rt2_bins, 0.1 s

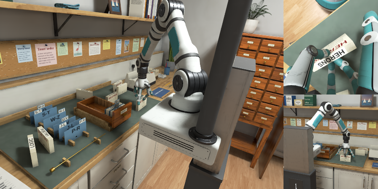R 441 -297 896, -9 -1 -100, 100 4 -9, 15, tips 0 -16 145, 101 -33 139, 8 14 144, -7 14 145, -102 -33 138. Base. Camera -109 714 1410, 44 -81 -39, -85 -51 10

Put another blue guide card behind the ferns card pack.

0 128 130 142 128 128 128 254 128 128 128 127 128 128 129 128 128 128 128 128 128 128 128 128 128 128
